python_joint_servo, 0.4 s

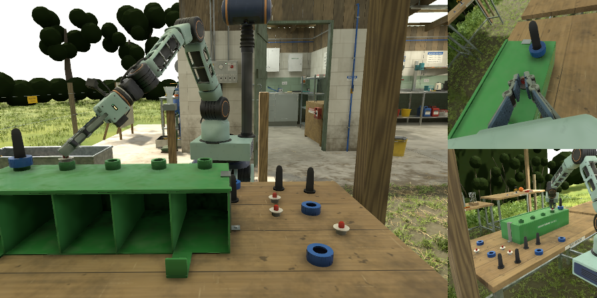R joints 16 28 5 98 -75 26 -79, 677 -263 194, 56 -54 -63, -75 -65 -12, 12. Torso joints 249. Base. Camera 1346 255 350, -96 -16 -21, -16 99 -1
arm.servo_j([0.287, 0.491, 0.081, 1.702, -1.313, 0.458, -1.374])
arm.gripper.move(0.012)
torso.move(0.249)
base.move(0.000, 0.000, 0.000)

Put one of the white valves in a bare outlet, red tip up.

arm.servo_j([0.238, 0.579, 0.112, 1.594, -1.238, 0.676, -1.585])
arm.gripper.move(0.007)
